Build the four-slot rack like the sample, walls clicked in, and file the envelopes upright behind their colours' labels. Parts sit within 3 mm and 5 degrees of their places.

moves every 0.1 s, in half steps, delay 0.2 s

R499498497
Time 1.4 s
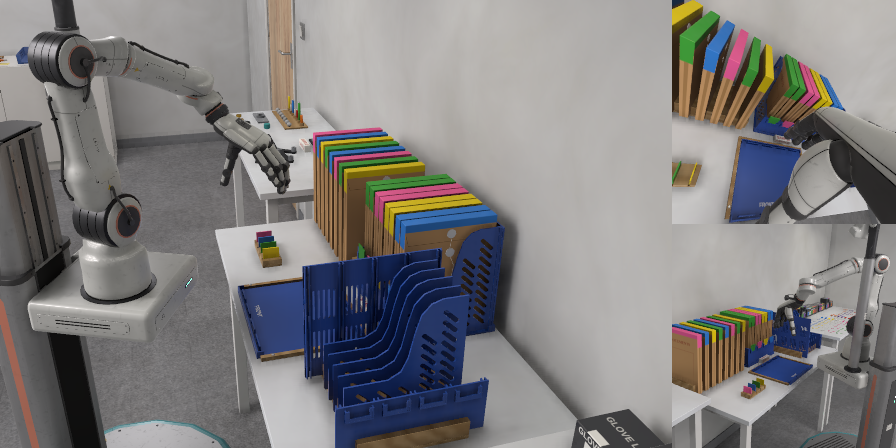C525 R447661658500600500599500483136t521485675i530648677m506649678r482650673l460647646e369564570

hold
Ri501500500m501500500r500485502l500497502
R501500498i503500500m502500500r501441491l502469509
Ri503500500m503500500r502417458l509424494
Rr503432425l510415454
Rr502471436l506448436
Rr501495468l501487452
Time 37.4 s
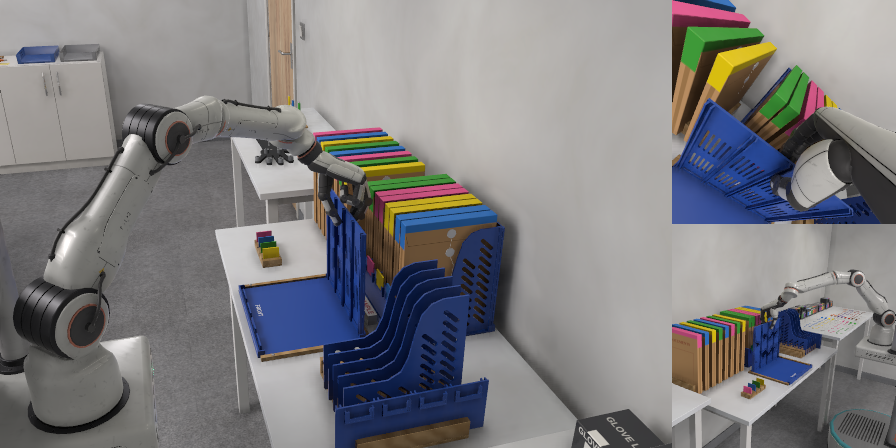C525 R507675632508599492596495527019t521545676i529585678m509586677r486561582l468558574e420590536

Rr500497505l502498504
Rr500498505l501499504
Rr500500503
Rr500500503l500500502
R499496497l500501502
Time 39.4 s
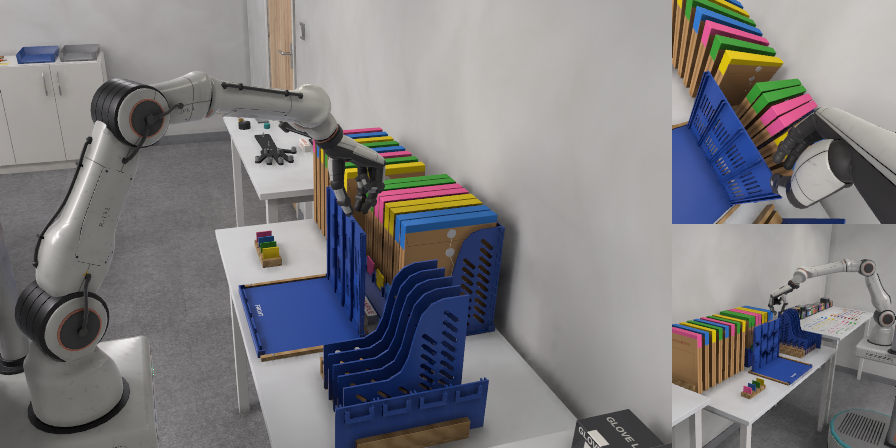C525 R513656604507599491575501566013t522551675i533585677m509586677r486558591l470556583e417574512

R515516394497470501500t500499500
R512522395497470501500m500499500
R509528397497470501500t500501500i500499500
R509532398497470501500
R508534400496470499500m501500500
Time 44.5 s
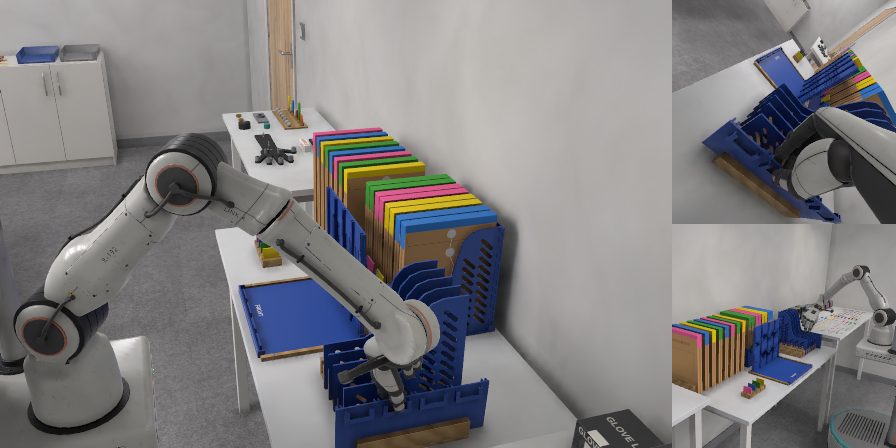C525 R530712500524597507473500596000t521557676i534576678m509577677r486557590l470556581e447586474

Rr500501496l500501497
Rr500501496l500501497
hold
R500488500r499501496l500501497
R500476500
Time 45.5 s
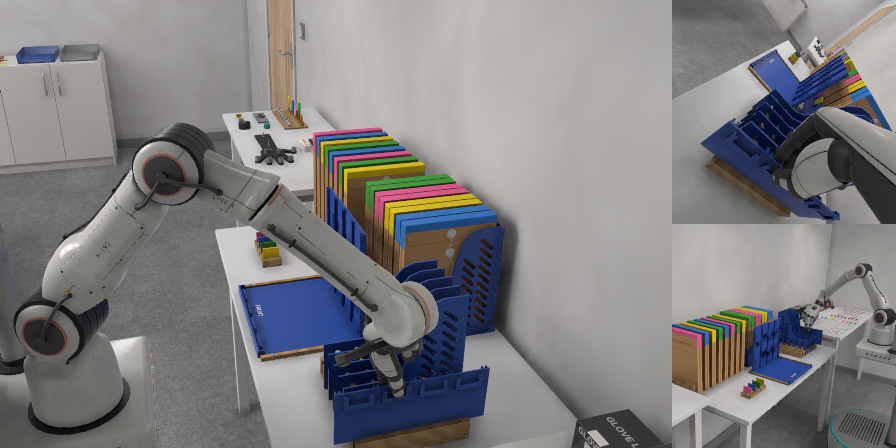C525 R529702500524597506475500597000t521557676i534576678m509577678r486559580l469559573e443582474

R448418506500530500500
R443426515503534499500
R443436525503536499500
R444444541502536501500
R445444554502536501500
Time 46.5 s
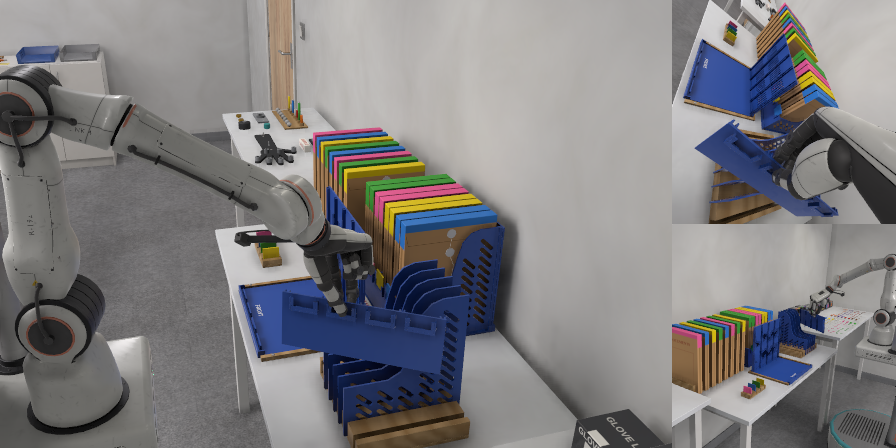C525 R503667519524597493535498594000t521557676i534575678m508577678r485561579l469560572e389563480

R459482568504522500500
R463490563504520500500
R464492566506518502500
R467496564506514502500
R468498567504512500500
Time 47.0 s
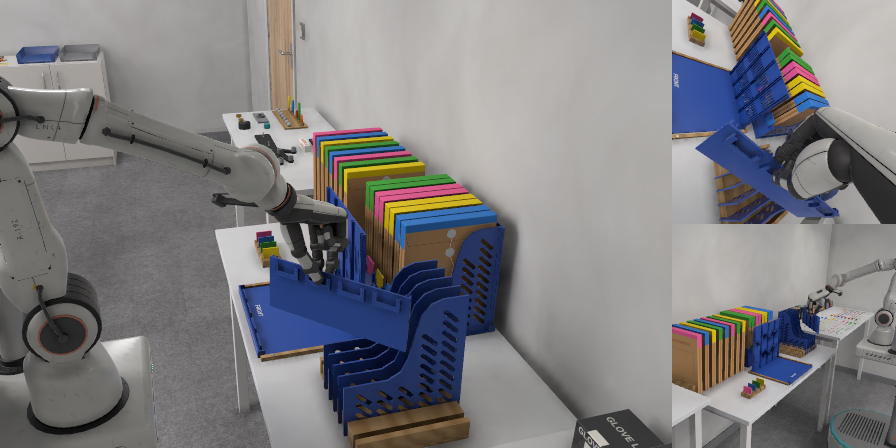C525 R492663539522597489555496583000t521557676i534575678m508577678r485561579l469560572e376564476

R467500571504512501500
R468500573506512502500
R468502573506514502500
R465506570504514501500
R464510572504514501500
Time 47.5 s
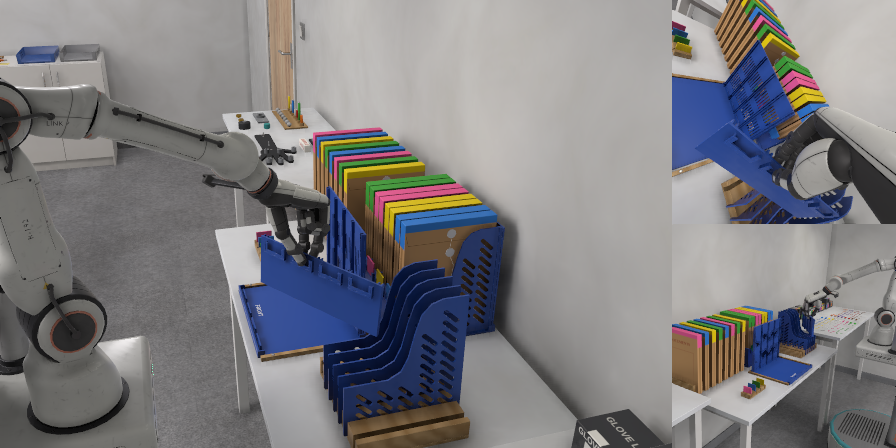C525 R483663559520598490565494576000t521557676i534575678m508577678r485561579l469560572e379563474

R462518573503516503500
R456524575503518503500
R454528577504518501500t504521493m500489494
R451530578504520501500
R451532578502520501500
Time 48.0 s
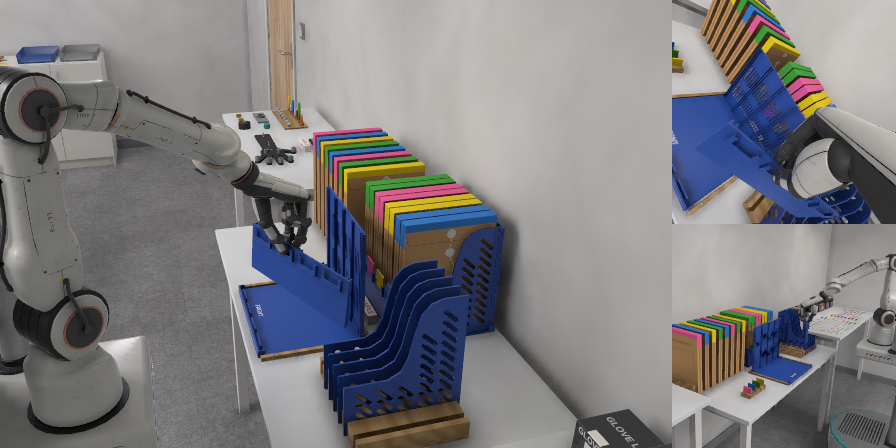C525 R472668580516598489576495565000t521557676i534575678m508577678r485561579l469560572e388563481

R451532578502520501500
R447534578504522501500
R444538579504522501500
R444546575504522501500
R447554567503524503500
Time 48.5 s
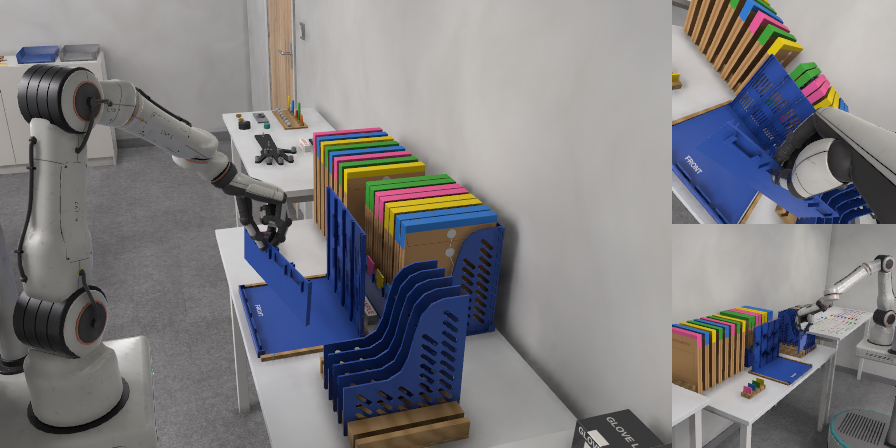C525 R458678602513598488588494548000t522557677i534575678m510577678r485561579l469560572e395565500

R455558556503522503500
R464556544504518501500
R476548529502512501500
R485536516501506503500
R493524508501504503500
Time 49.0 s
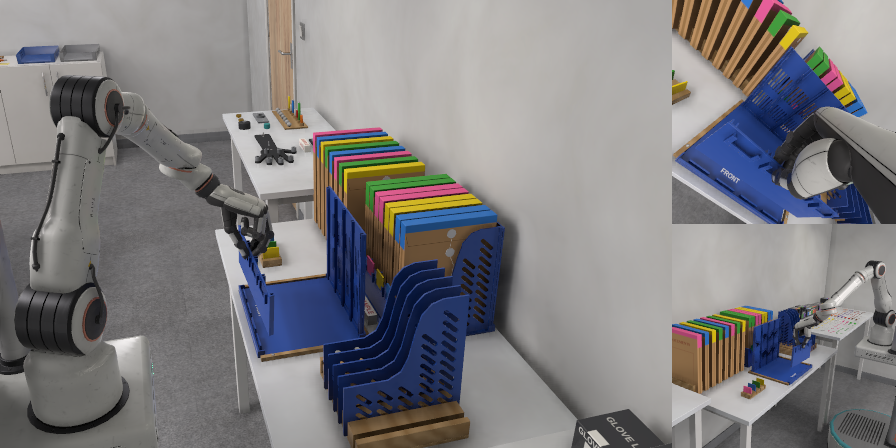C525 R446693619509599488596495529000t522557677i534575678m510577678r485561579l469560572e395574524

R497514501
hold
hold
hold
hold
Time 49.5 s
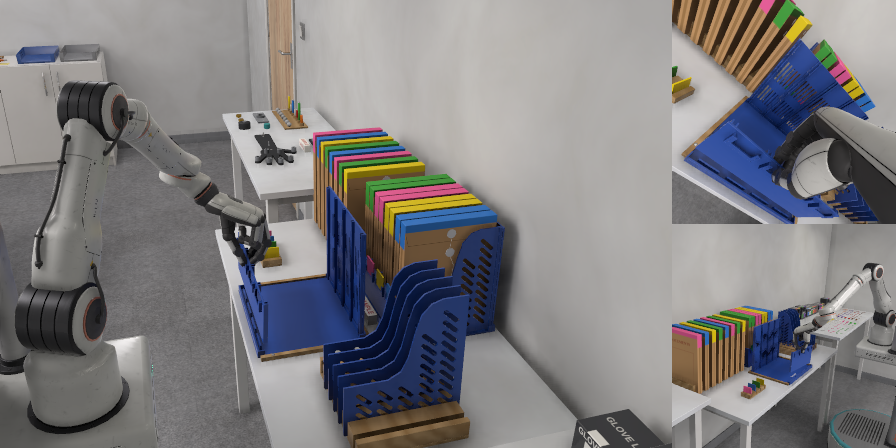C525 R444699621508599488596496526000t522557677i534575678m510577678r485561579l469560572e395578529

hold
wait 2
R501498496
hold
hold
R499496497501502498500
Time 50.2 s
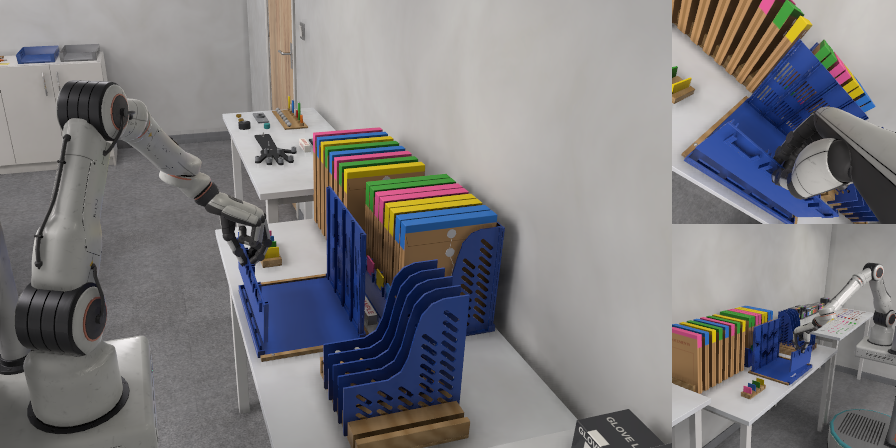C525 R444699621508599488596496526000t522557677i534575678m510577678r485561579l469560572e395578529

R497502497501506496500t504521492i498490496m498488494
R495508496503508497500
R496510499
R499508497501502498500
R499506497
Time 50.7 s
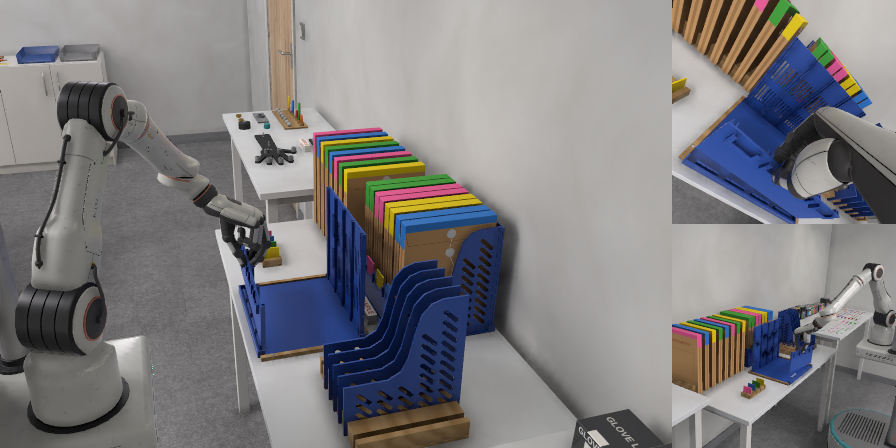C525 R444700620509599490597494523000t522557677i535576678m509577678r485561579l469560572e395578530

R497504497
R493502495
R490500492
R488498491
R489498489
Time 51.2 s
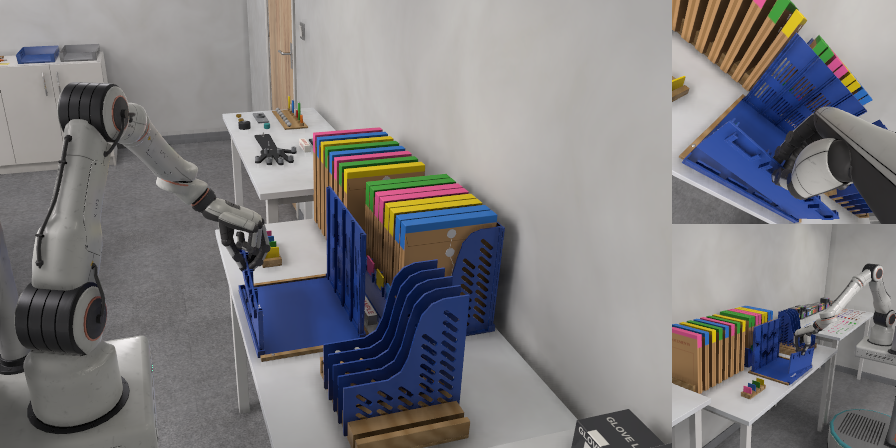C525 R444702620509599490597493522000t522557677i535575678m509577678r485561579l469560572e395579531

R495506496496500500500
R501516503492500499500
R504522512490500498500
R503522514488502498500
R501512509
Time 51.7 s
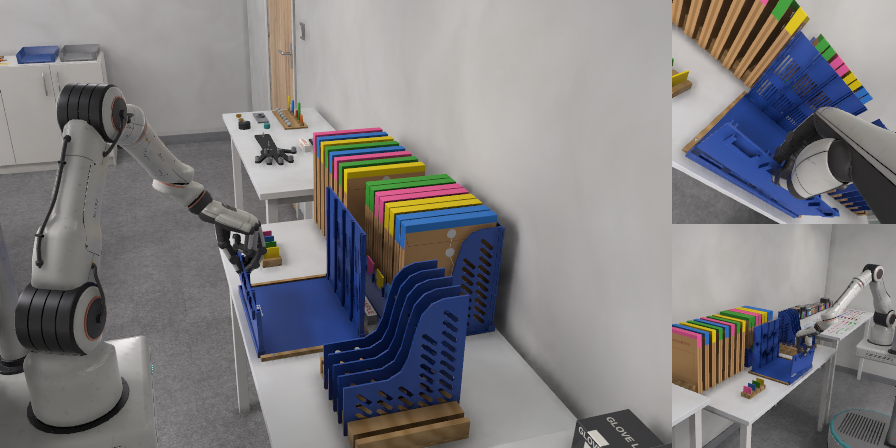C525 R442704619510599487597493522000t522556677i535575678m509577678r485561579l469560572e394580532

R499502502498500499500
hold
hold
R501500498498498499500
R501504498496496500500
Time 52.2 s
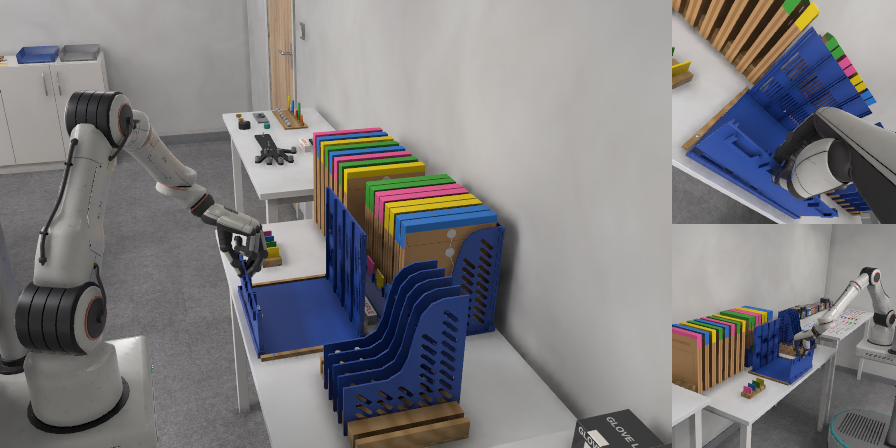C525 R442707621511598482597493522000t522556677i535575678m509577678r485561579l469560572e394584538

R500508500494498500500
R499510504492500499500
R497510503
R497508503496500499500
R497504501
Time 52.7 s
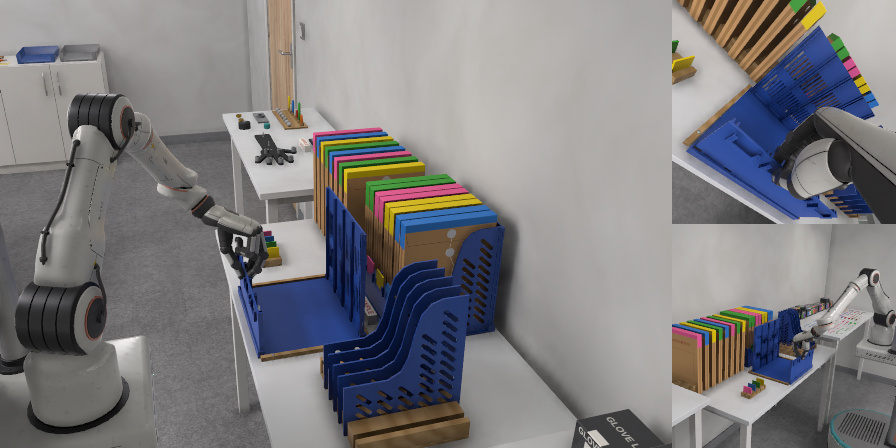C525 R442709622511597477597494524000t522556677i535575678m509577678r485561579l469560572e394586540

R499504502498500499500
hold
hold
hold
R498500499t506534485i495483493m499482490r500500501l501499501
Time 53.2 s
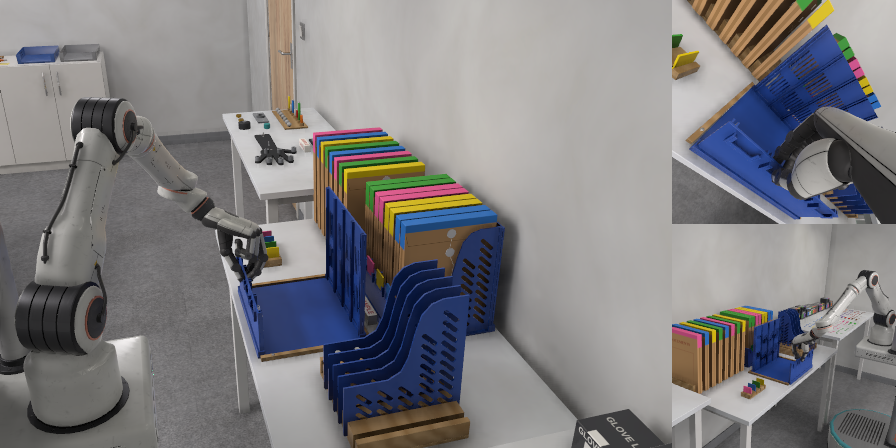C525 R442711623512596475597494524000t522556677i535575678m509577678r485561579l469560572e394588542

R497504501498500499500t508551472i493474488m498474484
R499508502t509553469i492472486m497472482
R500510500t509554469i493471486r500500499l500500499
R501512498
R499518497i493472486
R500522496
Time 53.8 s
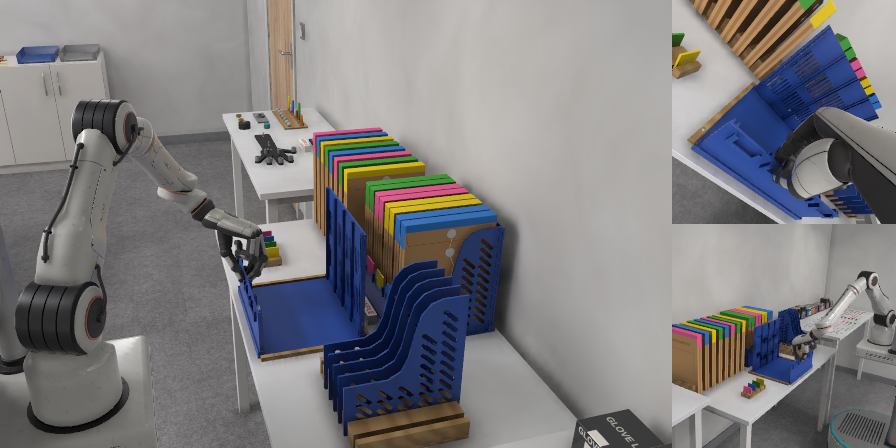C525 R442712623512596475597494524000t521558676i534575678m508577677r486561580l469559573e394589543

R500526494t508554469i492471486m498475485
R500526494497500501500
hold
hold
hold
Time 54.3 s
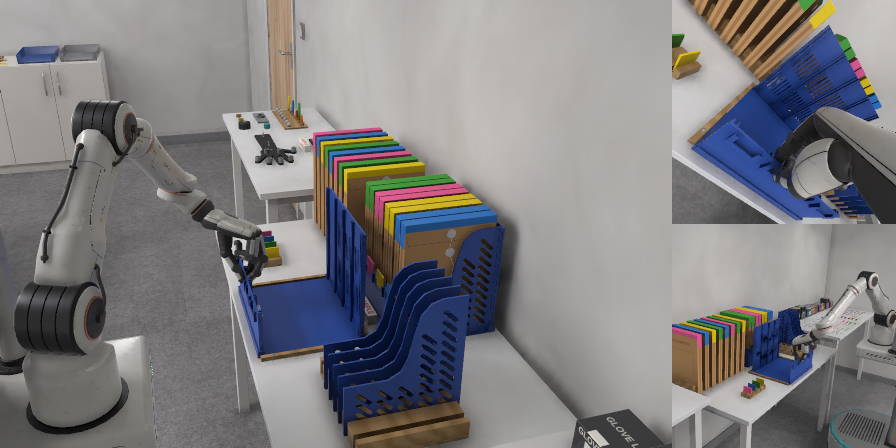C525 R442713623513596475597493524000t521558676i534575678m509576677r486561580l468559572e394590544

hold
R500518496
R500512496
R500506496
R500502496499498502500t506543479i493478490m498480489
R500500496t501515495i497492497m499493497
Rt499500500i501500500m499500500
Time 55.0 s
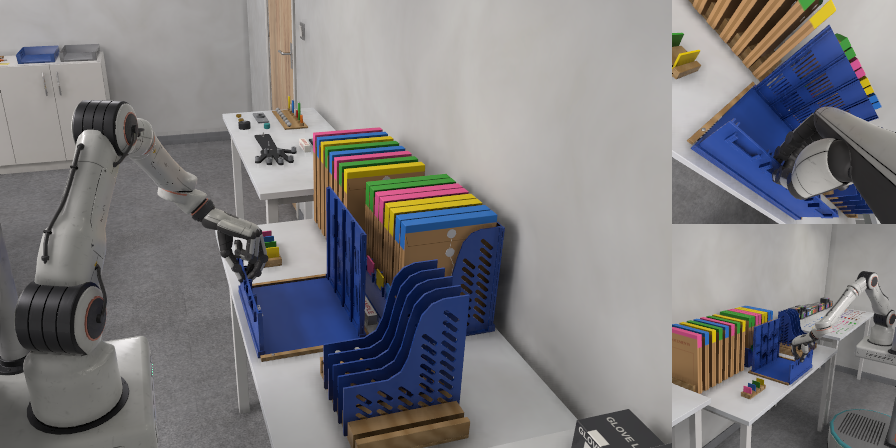C525 R442713623513596475597494524000t521558676i535575679m510577677r486561580l468559572e394590544

Rt500499500i501501500m498501500
Rt500499499i501501499m499502499
Rt500498499i500502499m499502499
Rt500495500i500506500m499505500r500499502l500499502
Rt500491500i499510499m499508500r500498506
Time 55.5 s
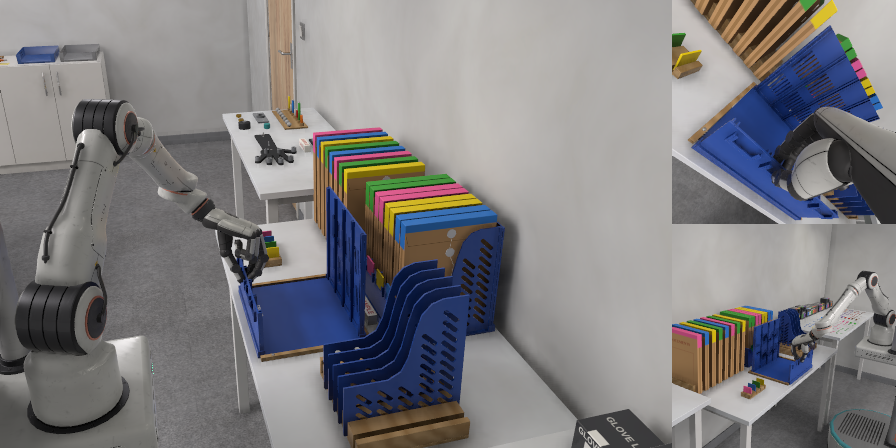C525 R442713623512596474597494525002t521555677i535577679m511579678r486561580l468559572e394589543

Rt500494501i499507500m499506501r500498505l501498507
Ri499502500m500501501r500498509l501499504
Rl502497505
Rt500501500r500499506l502498504
Rl501498504
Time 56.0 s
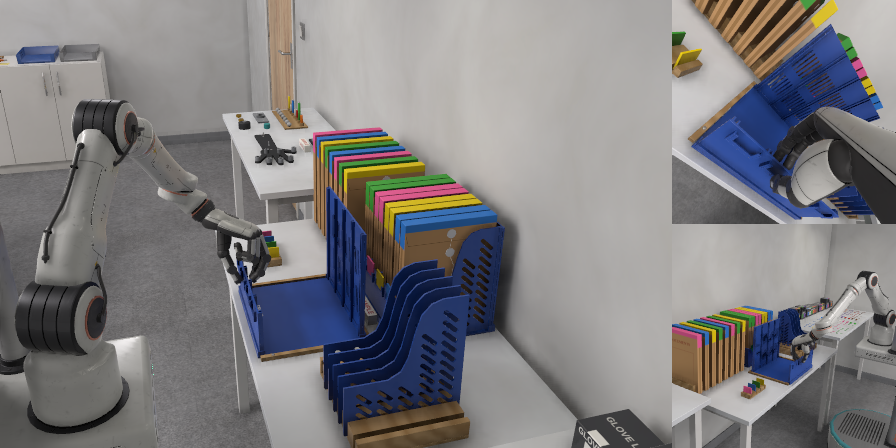C525 R442713623512596474597494525018t521547677i534586678m509587678r486558587l469557578e394589543

Rr500500502
Rl500500502
R499496497r500500501l500501502
R497484501
R495470507
R496456509
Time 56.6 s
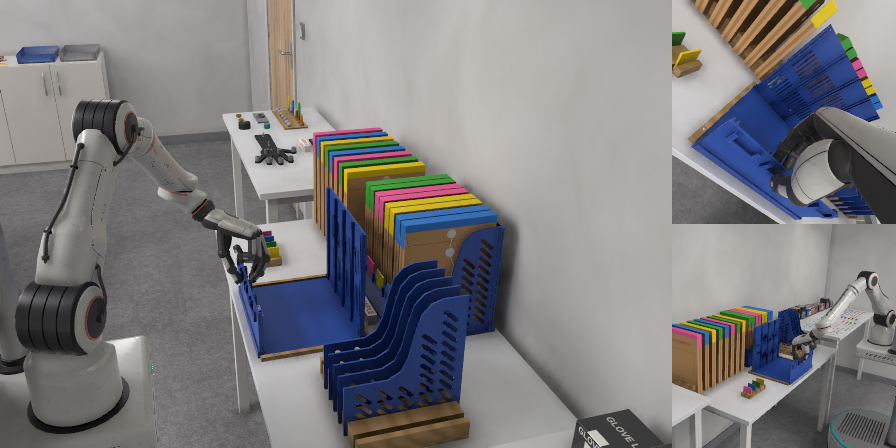C525 R442713623512596474597494525016t521548677i534585678m509585678r486557593l470555584e394589543

R500450506499496502500
R513450501499488504500
R528454489496482505500
R545452477495474507500
R558450466495468509500
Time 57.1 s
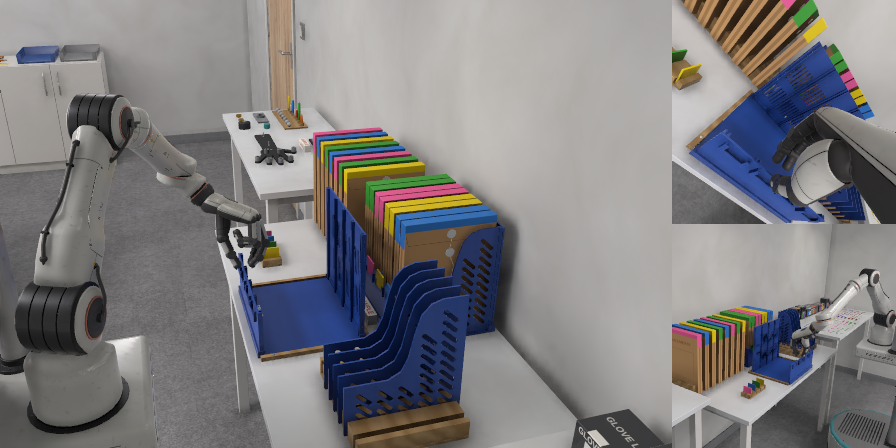C525 R442702625512596474596496529016t521548677i534585678m509585678r486557594l470555584e394585539

R567448459496466509500
R571448454496464509500
R574448451497466507500
R575450449498466506500
R574454447496466505500
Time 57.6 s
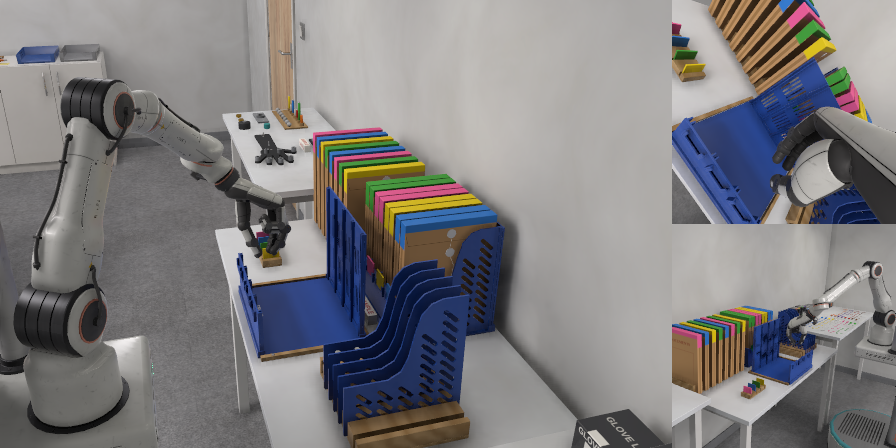C525 R456690617512596473585504553016t521548677i534585678m509585678r486557594l470555584e400574523

R573454442497466503500
R571458442499466502500
R570460441499466502500
R565464441498468499500
R563466442498470499500
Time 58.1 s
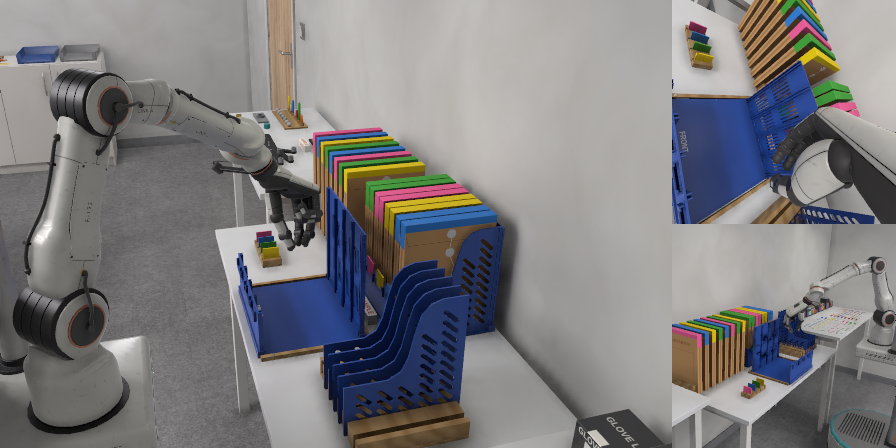C525 R479676602517595475560510579016t521548677i534585678m509585678r486557594l470555584e403568507

R560470444500472500500
R561472442501472498500
R559474441500472496500
R559476441500470496500
R561480440501470498500
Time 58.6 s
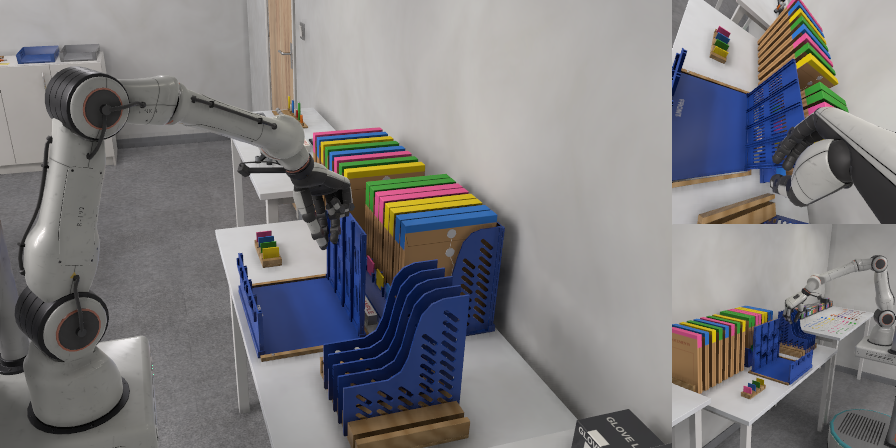C525 R497668586524595480535511593016t521548677i534585678m509585678r486557594l470555584e405566498

R564482439503468497500
R567484438504466495500
R568486438504466495500
R566492439506466496500
R560500444507466494500
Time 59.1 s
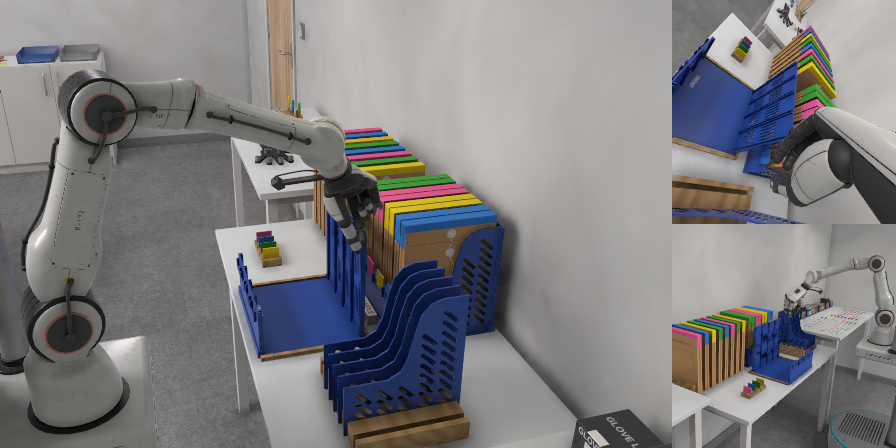C525 R515662571532594491506508600016t521548677i534585678m509585678r486557594l470555584e411567494

R553506450507470494500
R542508463506476496500
R529508475505482498500
R514506486503490499500
hold
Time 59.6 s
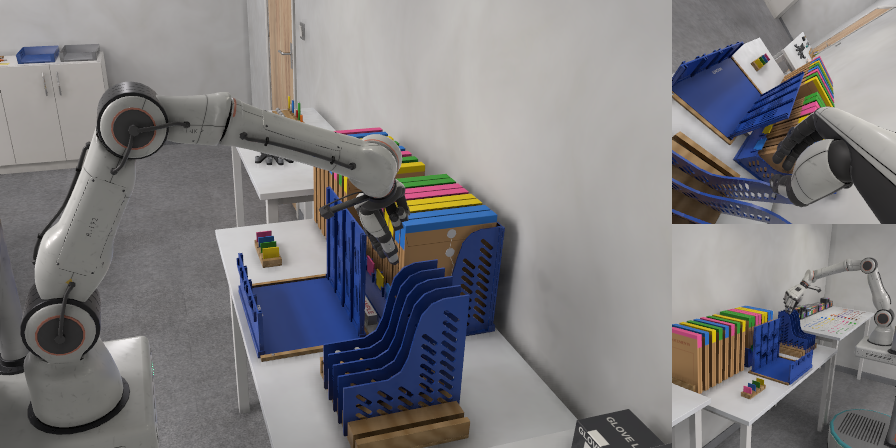C525 R531662558536593507477501597016t521548677i534585678m509585678r486557594l470555584e425572492

R499498497499500497500
hold
hold
hold
hold
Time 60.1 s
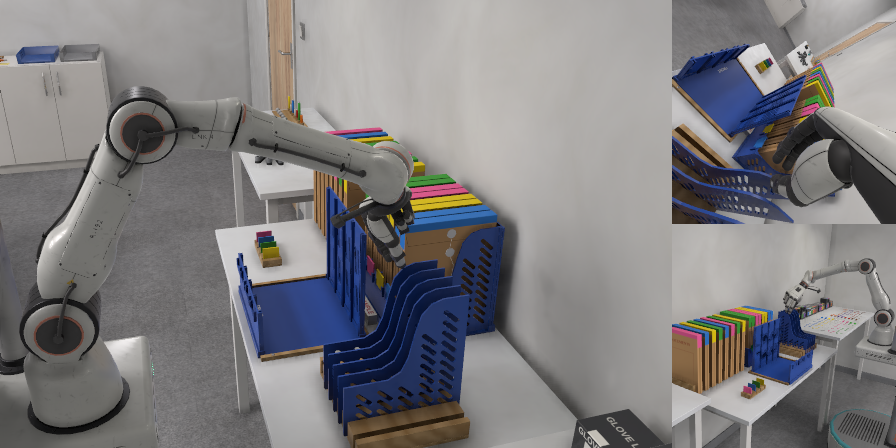C525 R533663557537592510472501596016t521548677i534585678m509585678r486557594l470555584e427573492

R496500499
hold
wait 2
R502504501499500502500
R508510501497500501500
R512520502
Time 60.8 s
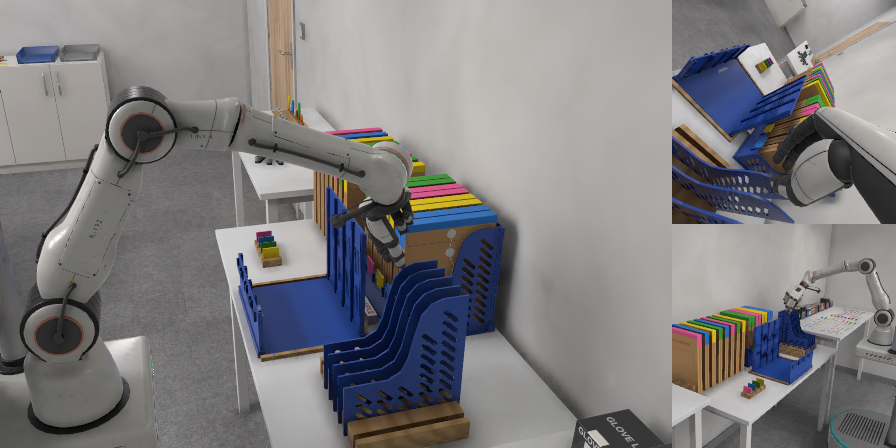C525 R533664557537592510473501596016t521548677i534585678m509585678r486557594l470555584e427573492

R510524502
R510526502
R510526502
R508524501
R506520500
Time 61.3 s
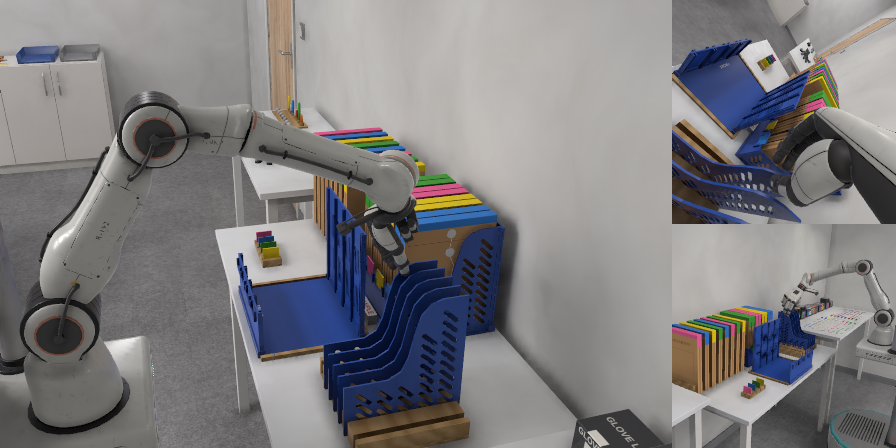C525 R536669557537593509473502596016t521548677i534585678m509585678r486557594l470555584e431575493

R503510499
R501502498
hold
Rt500504500i500497500m500496500
Rt500506500i500495500m500494500
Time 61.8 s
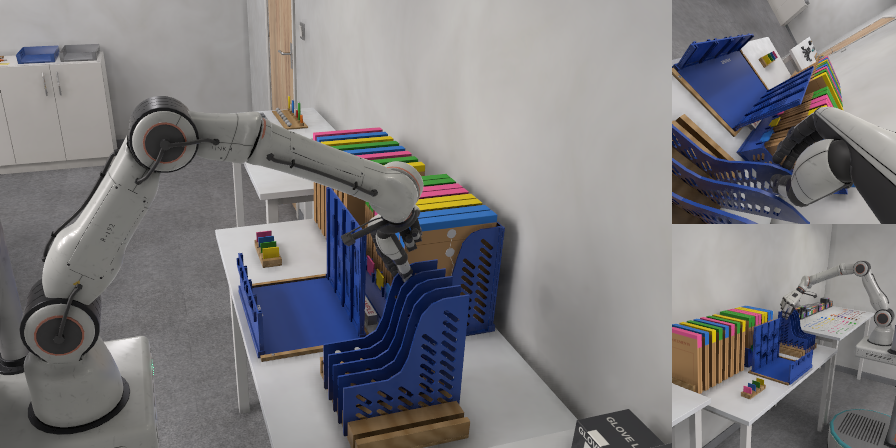C525 R537674558537593509473502596016t521548677i534585678m509585678r486557594l470555584e434577494

Rt500506500i500494500m500494500
Rt500505500i500494500m500494500
Rt500505500i500494500m500494500
Rt500501500m500498500
Rt501508497i499497498m499497497r500500498l501501499
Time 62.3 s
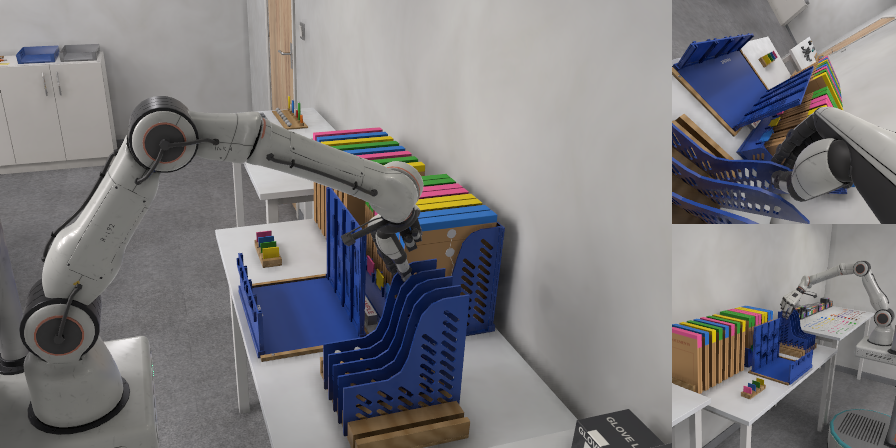C525 R538674558537593509473502596003t521554677i534579678m509578678r486557594l470555584e434577494

Rt502516494i498495497m499494496r500500496l501501496
Rt502521492i498492496m499491495r500500496
Ri498492497r500500496l501501496
Rm499490496r500500496l501501497
Rr500501496l501501497
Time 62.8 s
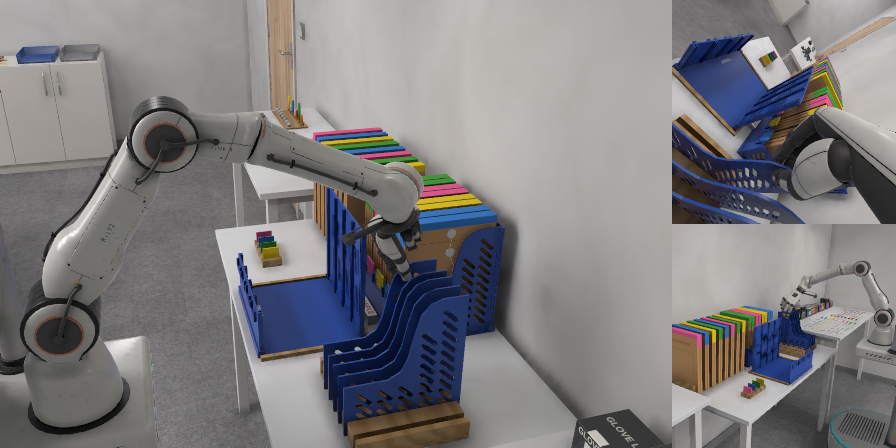C525 R538674558537593509473502596000t521556676i534576678m509576678r486557590l470556581e434577494

Rr500501496l500501497
Ri498492497r500501496l500500497
Rr500501496l500501497
R498492499
R499480497r499501497l500501498
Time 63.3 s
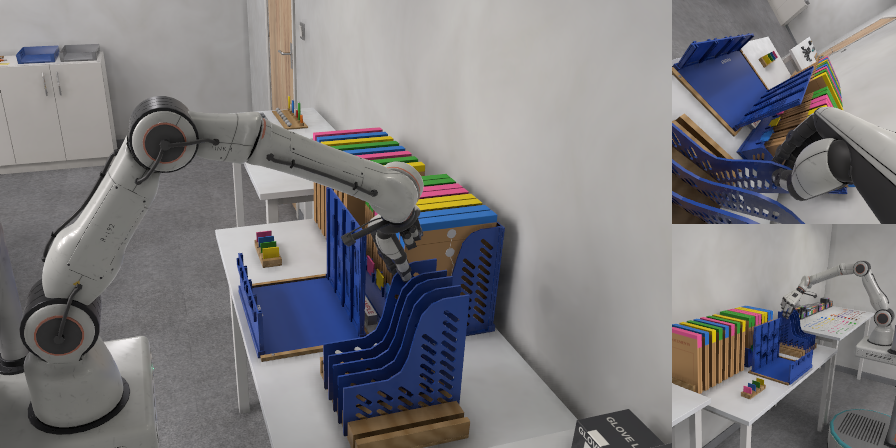C525 R538674558537593509472502596000t521556676i533576678m509576678r486558584l470558576e434577494

R498464499
R496450500m499491495r499502498l500501498
R487440506500502500500
R477430510
R461428517
